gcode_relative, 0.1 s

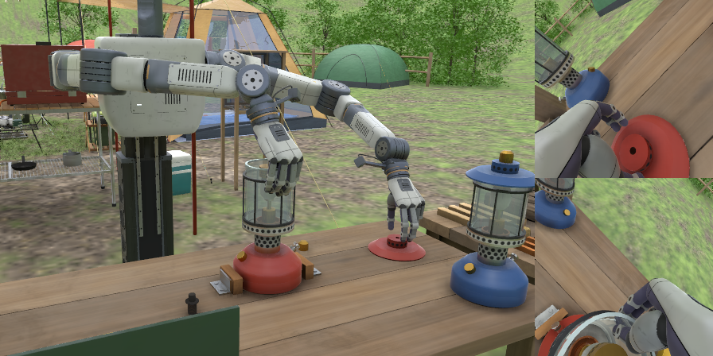R 639 128 231, -18 0 -98, 95 25 -17, 0, tips 16 40 124, 20 54 125, 4 51 125, -11 44 119, -28 50 109. L 564 514 55, 0 -1 -100, -98 20 0, 68, tips 15 -5 124, 24 -89 125, 6 -89 125, -10 -40 66, -22 -39 60. Base. Camera 1548 -340 524, -87 42 -26, 43 90 2

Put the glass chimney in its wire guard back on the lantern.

T1 G91 G1 X0.4 Y0.1 Z10.9 A0.0 B0.0 C0.0 S6.8
T1 M100 (thumb) 0.2 -3.9 0.4
T1 M100 (index) 0.1 3.7 0.2
T1 M100 (middle) 0.0 4.8 0.2
T1 M100 (ring) 0.0 5.6 0.4
T1 M100 (little) 0.0 5.2 0.0
T2 G91 G1 X0.0 Y0.0 Z-5.3 A0.0 B0.0 C0.0 S58.7
T2 M100 (thumb) 0.0 -1.6 0.0
T2 M100 (index) 0.0 1.9 0.0
T2 M100 (middle) 0.0 1.9 0.0
